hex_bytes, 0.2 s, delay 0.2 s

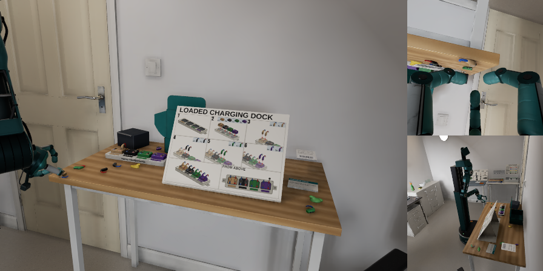R -534 405 948, 19 57 80, -88 -27 40, 32, tips 0 -24 136, 21 12 137, -21 12 136. Base. Camera 446, 1 27 96, 100 -3 0

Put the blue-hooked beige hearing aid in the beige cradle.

8417E08207E78A34F6C94800800800800800800800800800800800800
